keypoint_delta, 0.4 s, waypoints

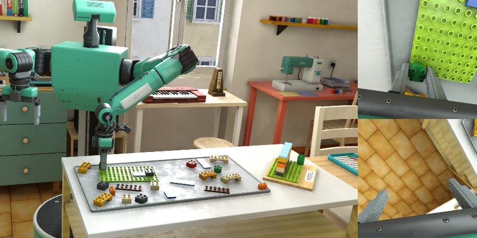R -529 514 1492, 1 100 0, 100 -1 -9, 110. L -236 700 1576, 0 100 0, 24 0 -97, 30. Base. Camera 1514, 3 29 96, 100 -9 0

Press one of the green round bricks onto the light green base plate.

R500500500 L501512501491501529506501470
